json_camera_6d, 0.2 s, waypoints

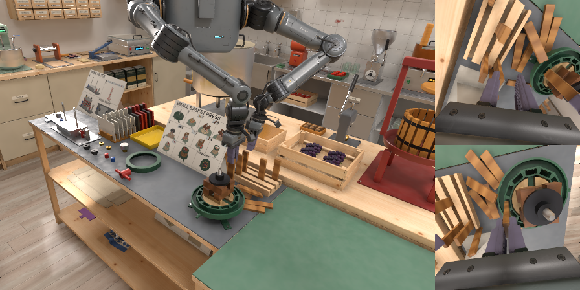R 60 57 1208, -5 88 47, -63 33 -70, 11. L 151 8 1351, -22 93 31, -32 23 -92, 30. Base. Camera 817, 5 -89 -46
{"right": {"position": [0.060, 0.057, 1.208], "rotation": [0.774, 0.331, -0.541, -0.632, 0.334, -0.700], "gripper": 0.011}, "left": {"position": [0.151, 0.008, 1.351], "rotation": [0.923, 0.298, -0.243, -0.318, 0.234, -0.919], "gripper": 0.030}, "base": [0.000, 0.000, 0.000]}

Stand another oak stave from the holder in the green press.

{"right": {"position": [0.059, 0.057, 1.208], "rotation": [0.773, 0.332, -0.541, -0.632, 0.334, -0.699], "gripper": 0.006}, "left": {"position": [0.112, 0.001, 1.370], "rotation": [0.738, 0.341, -0.582, -0.671, 0.288, -0.683], "gripper": 0.030}, "base": [0.000, 0.000, -0.001]}
